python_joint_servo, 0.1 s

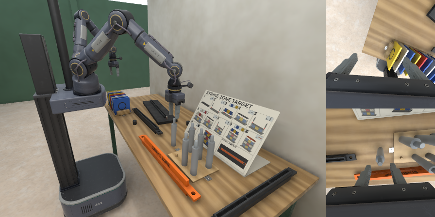R joints 40 40 -7 76 -12 50 -38, 420 -569 187, 0 0 -100, 0 -100 0, 46. L joints 5 12 -22 119 -20 43 5, 341 360 273, 0 0 -100, 29 -96 0, 110. Torso joints 586. Base. Camera 10 -1196 502, 45 82 -35, 88 -48 0
right.servo_j([0.695, 0.704, -0.124, 1.326, -0.215, 0.874, -0.663])
right.gripper.move(0.046)
left.servo_j([0.079, 0.215, -0.377, 2.074, -0.345, 0.744, 0.095])
left.gripper.move(0.110)
torso.move(0.586)
base.move(0.000, 0.000, 0.000)

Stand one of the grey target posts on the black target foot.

right.servo_j([0.698, 0.731, -0.125, 1.324, -0.216, 0.850, -0.659])
left.servo_j([0.079, 0.215, -0.377, 2.074, -0.346, 0.745, 0.096])
